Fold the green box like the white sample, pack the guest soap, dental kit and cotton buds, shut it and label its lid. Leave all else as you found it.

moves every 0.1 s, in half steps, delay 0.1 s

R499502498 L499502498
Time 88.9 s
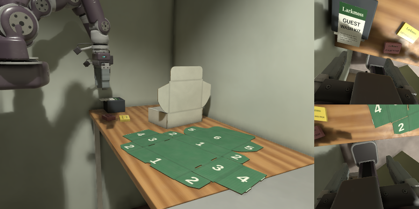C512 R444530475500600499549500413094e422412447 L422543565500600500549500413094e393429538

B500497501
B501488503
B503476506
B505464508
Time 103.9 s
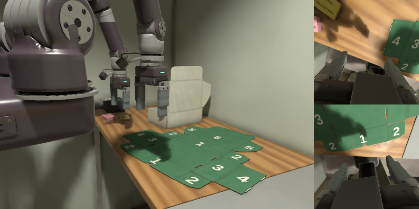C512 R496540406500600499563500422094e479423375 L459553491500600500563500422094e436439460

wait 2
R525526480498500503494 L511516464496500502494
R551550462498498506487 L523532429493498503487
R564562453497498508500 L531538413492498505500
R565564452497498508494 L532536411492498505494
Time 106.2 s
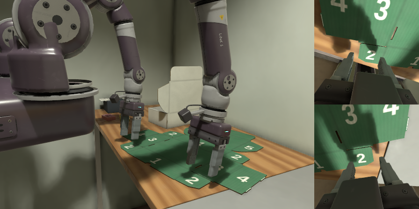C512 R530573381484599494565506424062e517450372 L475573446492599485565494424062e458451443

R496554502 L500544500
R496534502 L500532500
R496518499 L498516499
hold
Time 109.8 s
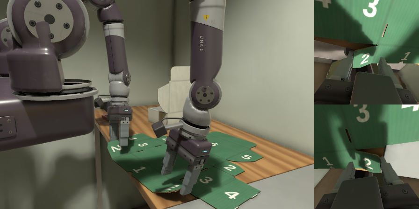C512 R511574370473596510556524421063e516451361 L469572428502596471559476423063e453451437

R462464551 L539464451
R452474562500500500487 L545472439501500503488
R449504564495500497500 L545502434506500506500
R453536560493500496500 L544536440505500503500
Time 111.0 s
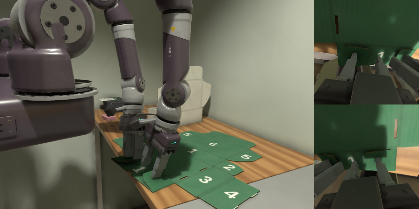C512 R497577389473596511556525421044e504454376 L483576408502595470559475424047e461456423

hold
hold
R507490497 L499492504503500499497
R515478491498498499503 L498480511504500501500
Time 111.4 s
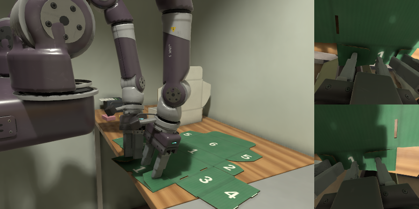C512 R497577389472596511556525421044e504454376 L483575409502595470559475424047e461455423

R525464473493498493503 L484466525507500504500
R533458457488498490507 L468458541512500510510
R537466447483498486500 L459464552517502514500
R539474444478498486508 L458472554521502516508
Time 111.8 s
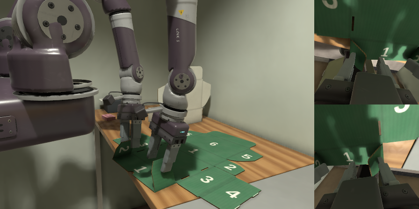C512 R503569383477597505558518421054e505446373 L479567415498597477560483422054e459448424

R528462456483500489500 L468462541516502513500
R523450476491500492500 L484450528508502505500
R541472503497500493500 L515472539506500499500
R571504527502500494500 L543504562505500496500
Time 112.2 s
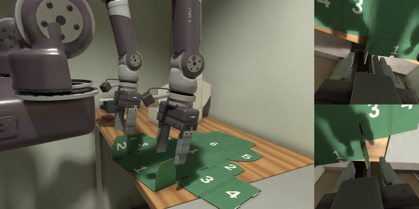C512 R510560376485599496559506420062e506436370 L474559424492599486560494420063e455439426

R591522540503500495500 L562522576505500496500
R594522540504500493500 L566524579506500494500
R590520537505500492500 L561524575507500493500
R589520539505500492500 L559522574505500492500
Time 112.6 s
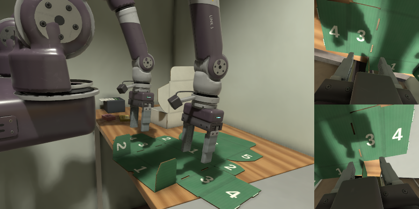C512 R528564384488599499559506420062e512441371 L487562440495599490560494420063e459444433

R589522539505500492500 L562522576505500492500
R589522539505500492500 L564524578505500492500
R587524538505500492500 L562528574505500492500
R580532535507500493500 L554534567505500492500
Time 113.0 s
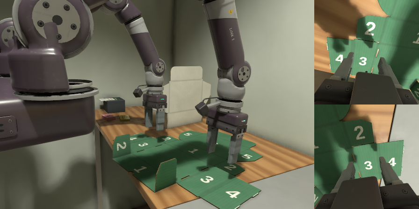C512 R548569392493600502560506420062e519450373 L500567456500600493560494420063e462453442

R555550526 L538552544
R523566515 L520566518
R505558508 L508558503502500497500
R498538503 L502538497
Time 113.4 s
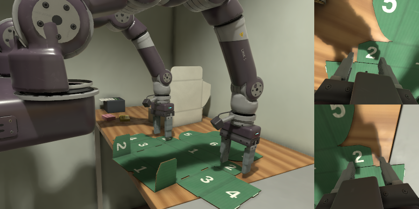C512 R557580396495600504560507420062e525463375 L507578464503600494560494420063e466466447

L498518496
R497508501
hold
hold
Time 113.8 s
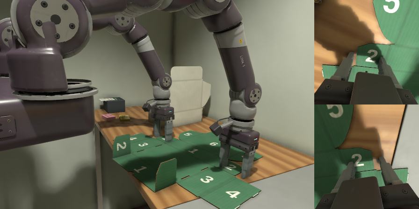C512 R557582397496600504560506420062e526466376 L508580464504600496560494420062e467469447

R488506514 L503506492
R483506527 L509504487498498499500
R485506523 L509504487498498499500
R491504513503498499500
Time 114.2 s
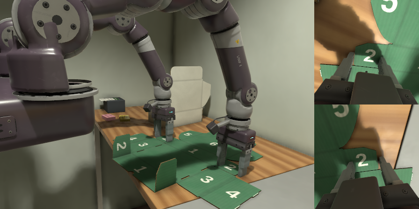C512 R555582400497600504560505420063e525466378 L509580462503600496560495420063e468469446

R496498507499498497500 L502498494502500501500
R494490506495500497500 L503490495507500504500
R492472509497500498500 L505472492
R488458511 L509456487
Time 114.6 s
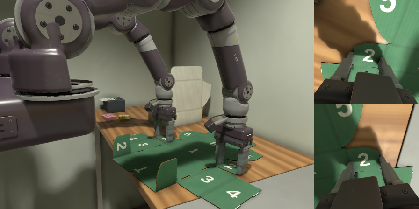C512 R555580400499600500560501420063e523465379 L509578462500600500561500420064e468469445

R481454518502500501500 L514452478
R480460520 L515460477
R497488501508500505500 L499488497492500495500
R514518478512500510500 L484518521487502491500
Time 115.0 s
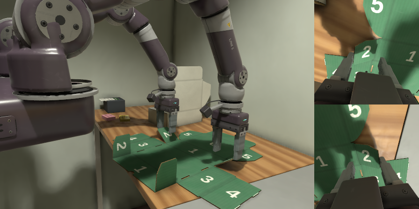C512 R553571403500600501560501420063e519458380 L511569459501600500561499420063e468462441

R518542476516500513500 L482542524486500488500
R509550487515500510500 L488552511486500488500
R493536503510500507500 L500536493491500492500
R486514515 L511514483
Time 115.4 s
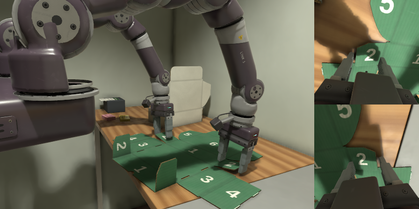C512 R556580399492599510560513421062e525464375 L508578463508599490560487421063e466466448

R487502513 L510502485
hold
hold
R494506506
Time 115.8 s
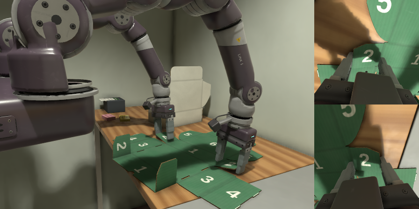C512 R555580401492599511560513421063e525465376 L509578462508599490560487421064e466468448

hold
hold
R489482510512500510500 L505482489487500491500
R484462513522500517500 L511460483478500483500
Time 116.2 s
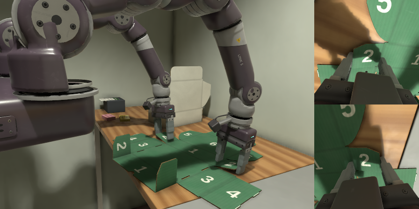C512 R555580401491599511560514421064e525465376 L509578462509599489560486421064e466468448

R476454525524500518500 L517452473476500482500
R468460534519500515493 L527458463481500485493
R460464550508500505500 L538464449492502495500
R451474561498500499488 L543474437501502503488
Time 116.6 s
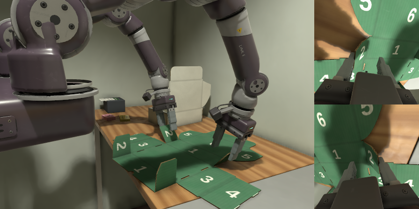C512 R550570407481595525557531424056e525460373 L514568456519595476558469424057e463462449

R449502564495500497500 L546502437505500503500
R452534559495500497500 L544534440505500503500
R463556545497500498500 L536556452503500502500
R478554531 L522556469502500501500
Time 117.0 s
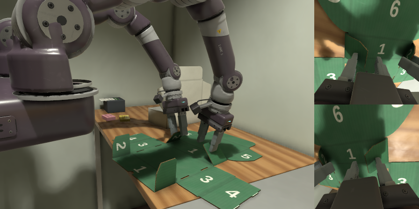C512 R540573420484596521558526423044e518459382 L524570443516597479558474423045e469464440

R493522507499500497500 L504524491502500501500
R508484488498500496503 L489484510504500501500
R521460468493500493500 L473460530508500505500
R532454454488502490507 L464456544512500510510
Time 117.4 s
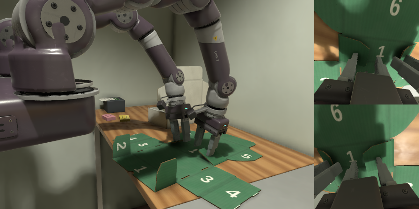C512 R540575420486597519559524423047e517462385 L524572442514597482558477422045e471468437

R539464444482502488500 L459464552517500514500
R540472442478500486508 L457470555519500515512
R530460458484500487500 L467458543514500512500
R521446468491500492500 L474446529510500507503
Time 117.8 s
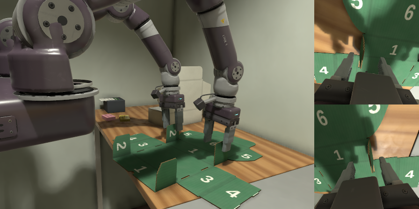C512 R548567409495600507560509421062e517455381 L516564453506600493560491421062e468460439

R519460441 L448462535505500503500
R523488405497500501504 L415488550
R527512389 L400510554
R524528389 L400526552
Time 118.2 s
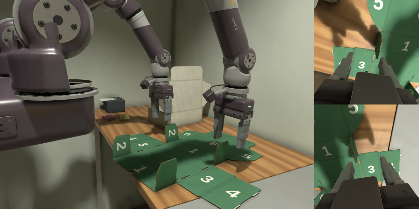C512 R553560395497600505560506420066e517447374 L503558462504600496560494420065e461450442

R516546396 L404544545
R512562405 L410562535
R505580437 L438578522
R502586468 L467586510
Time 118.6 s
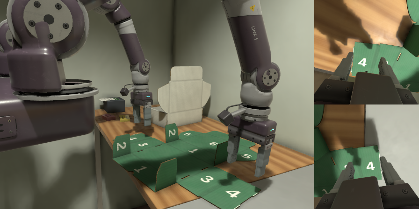C512 R557571375496600505560506420066e524451362 L484568470504600495560494420065e454451451

R498568489 L489568502
R497540498 L497540498
R496518499 L497516498
L497506498
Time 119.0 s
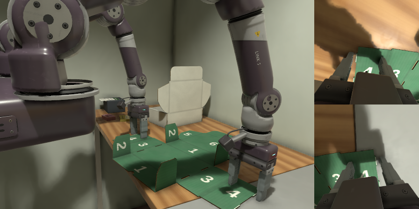C512 R556582372496600504560505420066e529462361 L482580471504600496560495420065e456461455

hold
R497508501502500501500
hold
hold
R492508509 L503506488
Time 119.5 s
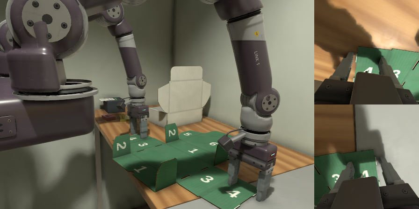C512 R556582372497600504560505420066e529462361 L482580471503600496560495420065e456461455

R488506518502498501500 L508504481498498499500
R488506518 L506504483
R492504512 L505504489
R492500509500500500500 L503498492501500503500
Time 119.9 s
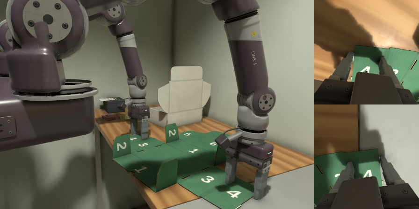C512 R556582374497600503561504421068e528462363 L483580469503600497561495421066e457461454

R490492508495500497500 L503490492504500505500
R489474510 L507472490503500502500
R484460513 L512458486
R477454521 L517454478
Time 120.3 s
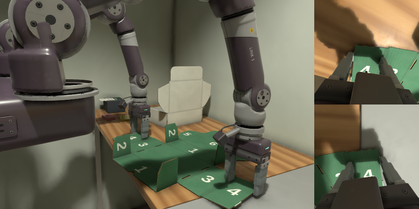C512 R556579375500600500561500421068e527459365 L483577469500600500561500421067e458458452

R476462522e485462509 L518460476e495480485
R493492503509500508500e507488490 L503488495492502495500
R510524480514500512500 L486520517486502488500
R517546478517500514500 L483544522483500486500
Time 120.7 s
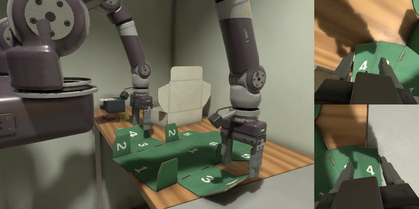C512 R554571377499600501561501421067e524452365 L485569467501600499561499421066e456452449

R508550488516500513500 L490550512484500487500
R495536504510500507500 L501536496491500492500
R486514515 L511514483
R487502513 L510502485
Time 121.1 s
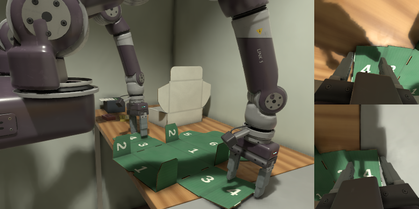C512 R556580375491599510560514422067e530461360 L483578469508599489560486421066e454460456

hold
hold
hold
R482484512515500514500 L511480483485500490500
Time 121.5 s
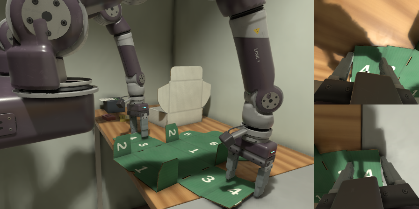C512 R556580375494599509561511421069e529460361 L483578469507599491561488422068e455460455

R476464518525500521500 L514460478474500481500
R466456530526500522500 L524452468474502478497
R456462543521498519500 L532458454479502484500
R455468554504500505500 L544466443495500497500
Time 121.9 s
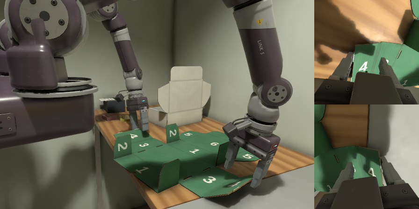C512 R553573378485597520559525423067e529456357 L485571466516597481559475423066e451456456

R447484563488500492500 L550480435511500509500
R459526545480500487500 L533520453518502516500
R481564519478500486500 L511560479521502519500
R498574503484500487500 L497582493515500514500
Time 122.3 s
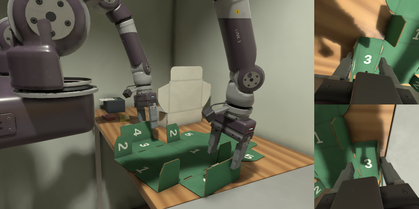C512 R545570388489598514560518422067e522451367 L494567456512598486560482422065e457452446

R504562501491500492500 L500572500507500507500
R499536502 L501538498503500502500
R492516505498500499500 L501512491
R490510505498500499500 L504498491503502502500
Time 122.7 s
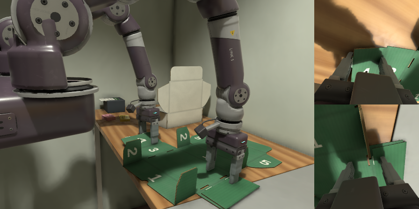C512 R545580388496600505561506421067e524459373 L494580456504600494561493421066e463461445

R490498505498502499500 L505488492505502503500
R488478507 L508470491
R491454511 L508452488
R484442518503500502500 L512442482
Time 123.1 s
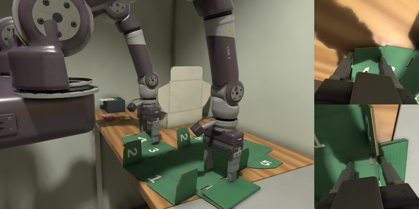C512 R544579389498600502561503421066e522456375 L494577454503600497561496421065e463458442

R478442526503500502500 L517442473498500499500
R471450534504500505500 L526450467497500498500
R474464533504500505500 L524464468495500497500
R501492498 L496492502
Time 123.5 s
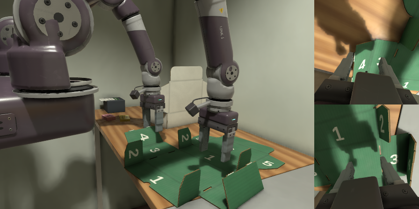C512 R540567394497600504561505421066e515446375 L498564449504600496561495421065e461449437

R533514457 L465514542
R551508433 L449510564
R550484430 L447484566
R531442456499500497500 L467442540502500501500
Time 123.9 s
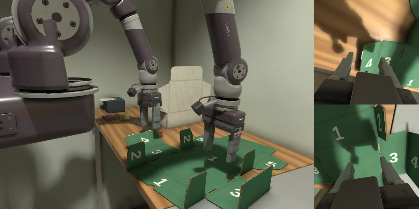C512 R545566388495600506561507421066e518447370 L494564455505600494561493421065e458448442

R508416484498500496500 L487416513503500502500
R497438498 L497438501
R497476501 L498476499
R500498500497500501500
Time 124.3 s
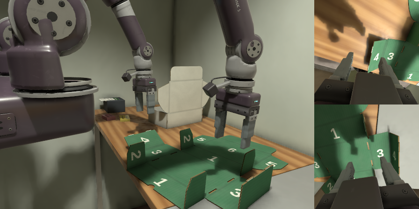C512 R549553383497600505561506421066e515438364 L489551460504600496561494421065e451439442

R500502500
hold
hold
hold
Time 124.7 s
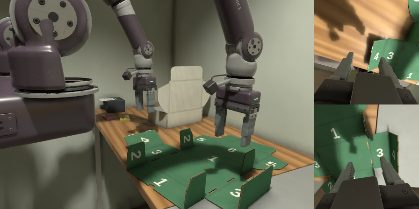C512 R549553383497600504561505421066e515437364 L490550460504600496561494421065e451439442

hold
L498502499
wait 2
R526514464498498499488 L503520485493498496500
R554530428496496495477 L507538471489498491497
R565542416494496494500 L511546464486498488500
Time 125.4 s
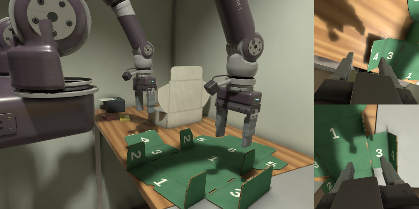C512 R551553380497600504561505421055e516439363 L490552459505600494561492421065e452440442

R559554424493496496491 L509546465486496488497
R536578452 L507546471486496488500
R513596480498498496476 L506548476486498488497
R503576495499500497500 L505552484488498490500
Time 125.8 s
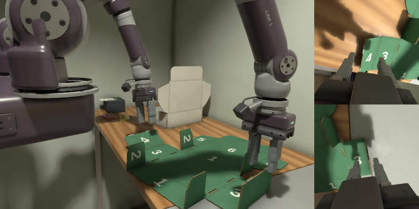C512 R562565366499600500563501423034e526449356 L492561452513598484562480424059e454446444

R500540500499500497490 L505550489491498492494
R498514499 L515526477494500494500
R497512498 L531498460501500498486
L539484451512500510500
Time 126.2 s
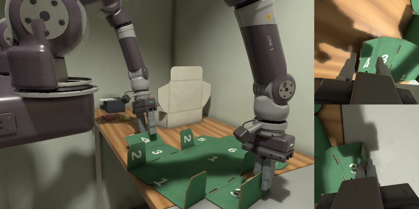C512 R563575365500600500564500423007e529457357 L494570448518596477561471426050e457454446

L536490452521500519482
L522516474524500518500
L502544494521500519482
R494512501502500501500 L493542507516500515500
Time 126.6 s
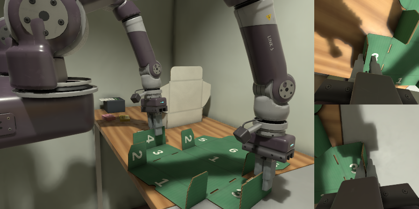C512 R563575365500600499564499423007e529457357 L501569440508599490563487424018e464452435

L492530509512500510500
hold
hold
L495530504
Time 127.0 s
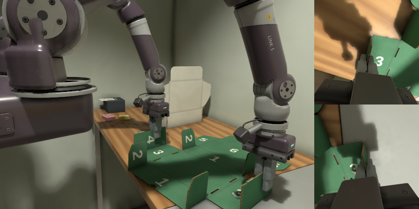C512 R563575365500600499563499423007e529457357 L500570441501600500563499423007e467454432

hold
hold
R479496517508500505500 L482506520501500503500
R464482534516502513500 L469482537501502503500
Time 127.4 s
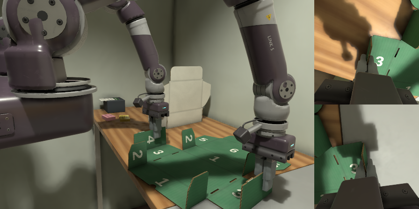C512 R563575365501600499563499423007e529457357 L500570441502600500563499423007e467454432

R454464544521502516500 L464462544501502503500
R451456547526502519500 L465452539499502502500
R447454552527502520500 L469454532500502500500
R444458557529502521500 L477458528
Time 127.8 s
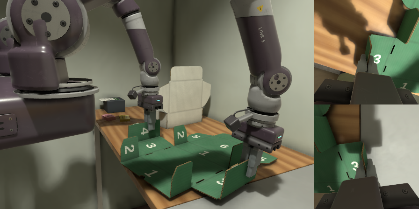C512 R555568373490599512561515422007e526451357 L494564449501600500561500421007e461447437

R441464562528502523500 L479462525
R437472564528502523500 L481468521500502500500
R437478564527502520500 L481474521
R445484559522502517500 L481484521497500498500
